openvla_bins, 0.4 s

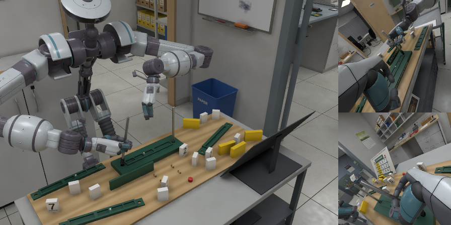R -190 130 1438, 53 -8 84, 79 40 -46, 0, tips 25 42 133, 28 69 136, 9 56 79. L -103 21 1628, 1 86 50, 4 -50 86, 8, tips 24 -38 133, 26 -79 135, 9 -54 93. Base. Camera 988, 0 -86 -51

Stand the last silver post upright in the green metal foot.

129 134 133 127 127 129 0 128 128 128 128 128 128 128 128 128 128 128 128 128 128 128 18 128 128 128 128 128 128 128 128 128 128 128 128
